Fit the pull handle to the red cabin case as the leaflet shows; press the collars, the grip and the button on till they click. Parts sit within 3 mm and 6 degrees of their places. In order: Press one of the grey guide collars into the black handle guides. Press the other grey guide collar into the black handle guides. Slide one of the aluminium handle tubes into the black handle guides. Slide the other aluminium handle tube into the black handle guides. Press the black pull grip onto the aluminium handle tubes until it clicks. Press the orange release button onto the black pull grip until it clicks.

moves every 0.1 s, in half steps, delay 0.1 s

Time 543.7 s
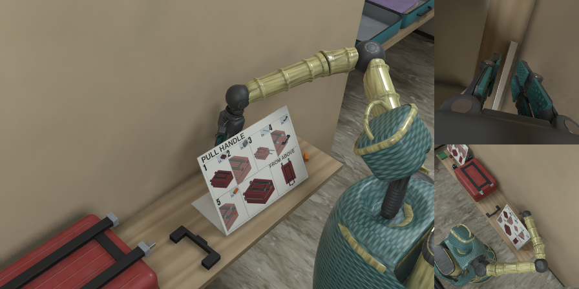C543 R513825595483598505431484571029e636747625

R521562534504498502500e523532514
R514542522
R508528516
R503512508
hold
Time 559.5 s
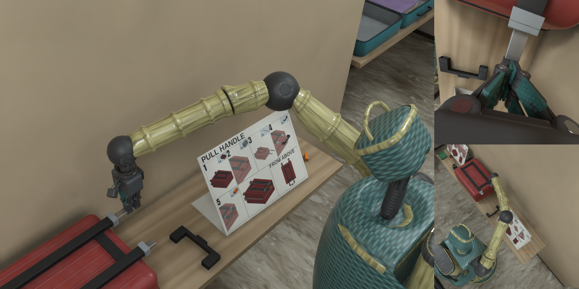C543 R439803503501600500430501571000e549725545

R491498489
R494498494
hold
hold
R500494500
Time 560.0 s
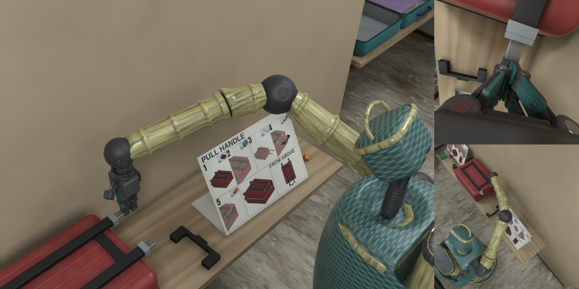C543 R437803501500600500430500571000e548726543

R505488504500500500507
R513486509501494502500
R521488511503488501514
R531494509504480500500
R539502506507470500516
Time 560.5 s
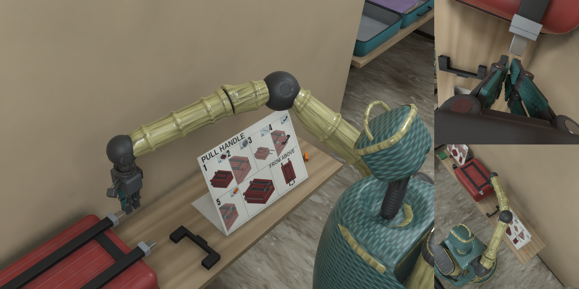C543 R439800503500600501427499568014e550724545

R549514507509458499500e527484532
R558524506509450499517e526488538
R561534504511446498500e527488535
R560538502513444499508e526488531
R561542499514442500500e524490530
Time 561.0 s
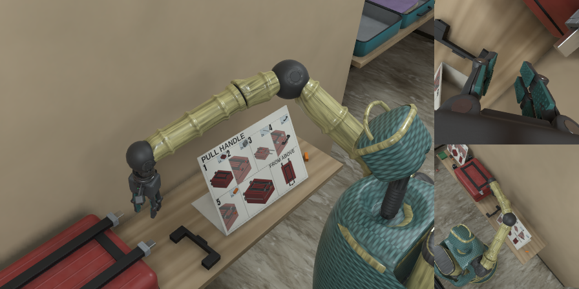C543 R453805504498600509406495534043e557719553

R561544499514444500500
R560544502514444500500
R562544501516444499500e522492524
R564548500517444501500
R567554498515444502500
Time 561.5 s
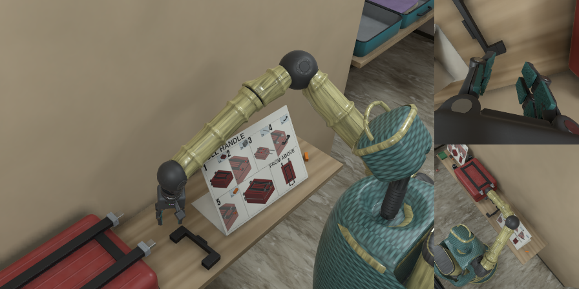C543 R469817505489597520402494480049e564716560

R569556497517446504500e520488513
R569558497517450504500e514490508
R560554498515458502500e510490501
R550546497513466501500e506492499
R537534498508476502500
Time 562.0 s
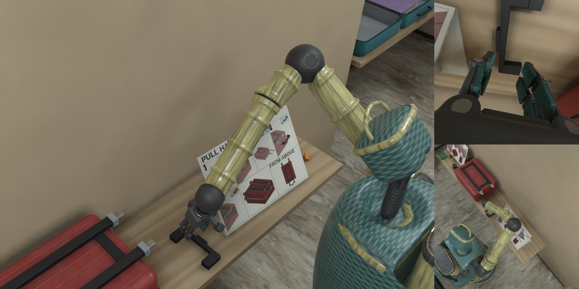C543 R488833504474593527425498434049e569712562

R523520500506486501500
R512510500503494501500
hold
hold
hold
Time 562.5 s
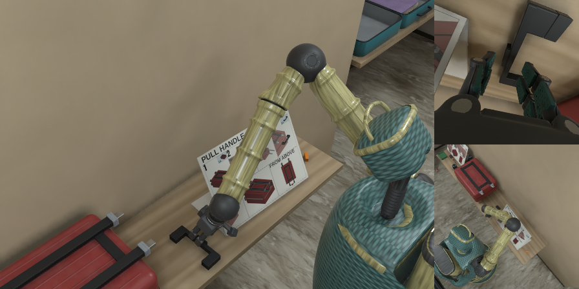C543 R493837504470591528432500427049e569711562

R498508501
R497518502
R495530503
R495538503e479522501
R495534503
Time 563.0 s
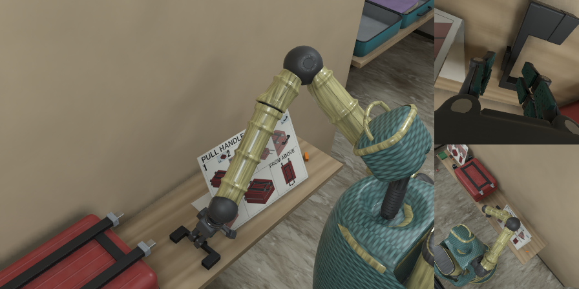C543 R492843504471591528431500427049e566714561

R497524502
R497510499
hold
R500500500500498500500
hold
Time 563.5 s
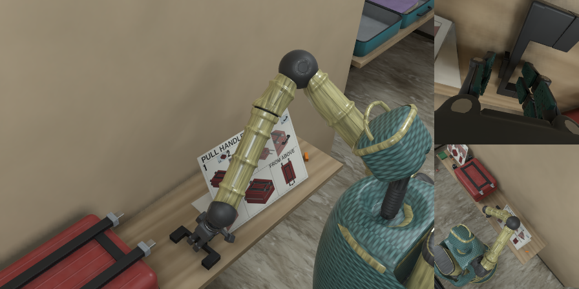C543 R491847505470591528432500427049e564716561

hold
R500500500500500500460
R500500500500500500460
R500500500500500500460
R500500500500500500469
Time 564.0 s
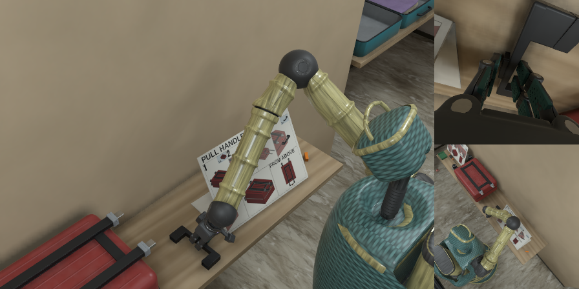C543 R491847505470591528432500427021e564716561

R500500500
hold
R500498500
R500494500
R500486500
R494474499
R486462497e514488503
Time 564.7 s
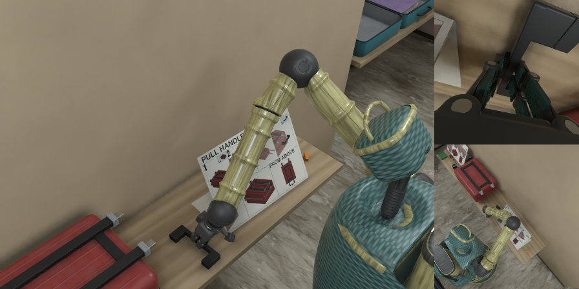C543 R491845505470591528432500427021e565716561

R476446496500502500500e514486503
R468432494e516482499
R456420490500502500500e513482494
R445412487501502502500e510484489
R438406487501502502500e505484485
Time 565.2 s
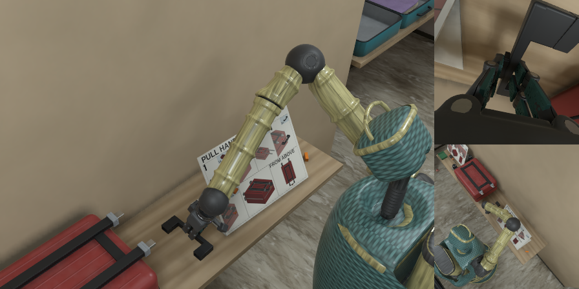C543 R484830503471592528431500428021e569711561

R438408487500502500500e500488481
R438414487500504500500e495492477
R439422486e490494476
R445436485e487498475
R453452482e484500475
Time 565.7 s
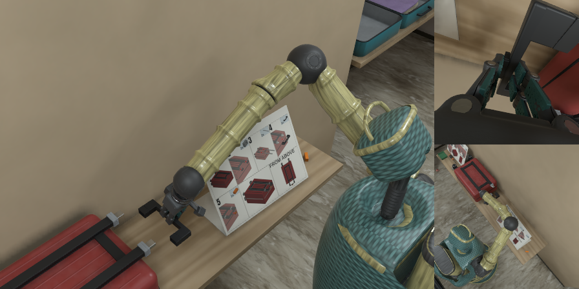C543 R466804499472592529429500429021e567709555

R463474483501502502500e482504476
R473486486
R484498489
R491502494
R496502498
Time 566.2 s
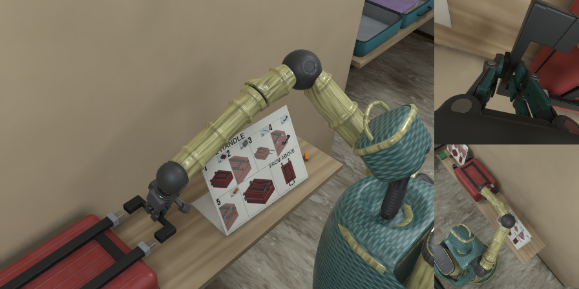C543 R458799496472591529428501430021e564710550

hold
hold
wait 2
R497500495
R494500490497498499500
R494500490
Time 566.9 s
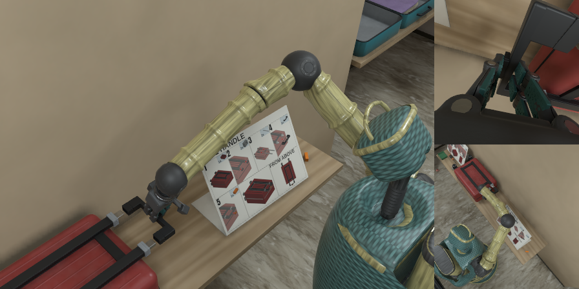C543 R458799495472591529429500430021e563710550

R493500493
R493500493
R493500493
R495500496
hold
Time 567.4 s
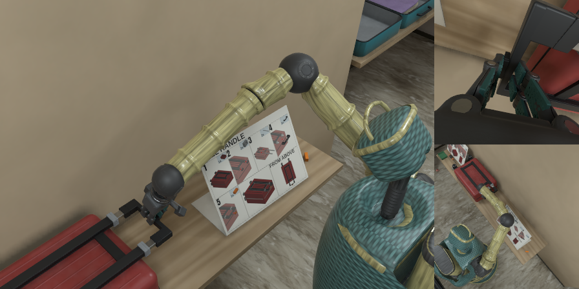C543 R456800493472592528429500429021e562711548

hold
R496498493
R490500488
R486500485
R487500487
